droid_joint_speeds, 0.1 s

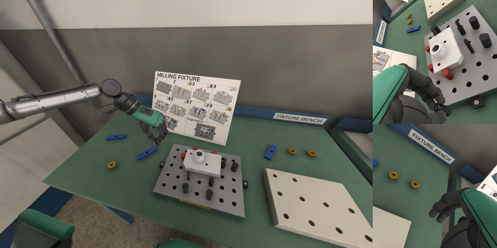R joints 81 113 -71 131 77 -59 36, 380 -421 174, 0 0 -100, 98 -18 0, 48, tips 15 15 124, 24 78 126, 6 78 125, -10 40 66, -21 39 60. L joints 101 79 -98 116 117 -61 -49, 409 225 123, 0 1 -100, -20 98 1, 7, tips 15 -35 125, 24 -57 125, 6 -57 125, -10 -42 56, -22 -42 51. Torso joints 272. Base. Head 15 35. Camera 127 23 475, 73 21 -65, 26 -97 -2

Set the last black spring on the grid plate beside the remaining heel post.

[0.00, 0.00, 0.00, 0.00, 0.00, 0.00, 0.00, 0.50, 0.000, 0.000, 0.000, 0.000, 0.000, 0.000, 0.000, 0.000, 0.000, 0.000, 0.000, 0.000, 0.000, 0.000, 0.000, -0.07, -0.35, 0.16, 0.32, 0.09, -0.03, -0.05, 1.00, 0.000, 0.000, 0.000, 0.000, 0.000, 0.000, 0.000, 0.000, 0.000, 0.000, 0.000, 0.000, 0.000, 0.000, 0.000, 0.000, 0.000, 0.000, 0.00, 0.00, 0.00]
